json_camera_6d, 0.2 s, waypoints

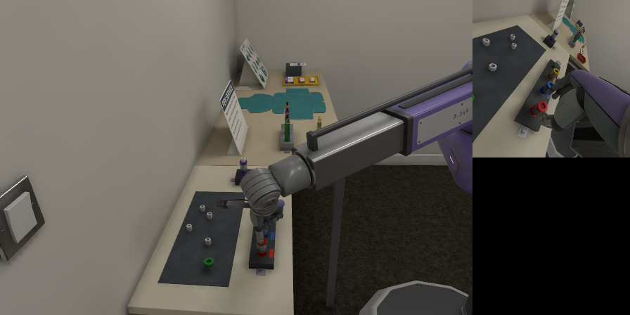R 64 188 903, 6 89 46, 17 -46 87, 41, tips 15 20 122, 24 75 123, 6 75 123, -8 32 78, -18 32 70. Base. Camera 671, -6 -89 -46
{"arm": {"position": [0.064, 0.188, 0.903], "rotation": [-0.984, -0.028, 0.179, 0.171, -0.462, 0.870], "gripper": 0.041, "thumb": [0.015, 0.020, 0.122], "index": [0.024, 0.075, 0.123], "middle": [0.006, 0.075, 0.123], "ring": [-0.008, 0.032, 0.078], "little": [-0.018, 0.032, 0.070]}, "base": [0.000, 0.000, 0.000]}

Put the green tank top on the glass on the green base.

{"arm": {"position": [0.055, 0.189, 0.901], "rotation": [-0.993, 0.007, 0.114, 0.098, -0.464, 0.881], "gripper": 0.040, "thumb": [0.015, 0.019, 0.122], "index": [0.024, 0.075, 0.123], "middle": [0.006, 0.075, 0.123], "ring": [-0.009, 0.032, 0.078], "little": [-0.018, 0.032, 0.071]}, "base": [0.000, 0.000, 0.000]}
